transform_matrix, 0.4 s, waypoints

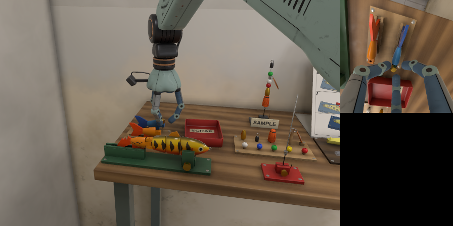R 595 -227 901, 0 0 -100, 43 -90 0, 26, tips 0 -21 147, 19 10 146, -18 11 147. Base. Camera 31 216 1207, 71 -59 -37, -63 -77 2
matrix: 0.903 0.430 0.000 0.595 0.430 -0.903 -0.001 -0.227 0.000 0.001 -1.000 0.901; gripper: 0.026; thumb: 0.000 -0.021 0.147; index: 0.019 0.010 0.146; middle: -0.018 0.011 0.147
base: 0.000 0.000 0.000

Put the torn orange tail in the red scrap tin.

matrix: 0.951 0.306 0.048 0.585 0.302 -0.950 0.075 -0.198 0.069 -0.057 -0.996 0.949; gripper: 0.027; index: 0.019 0.011 0.146; middle: -0.019 0.011 0.146
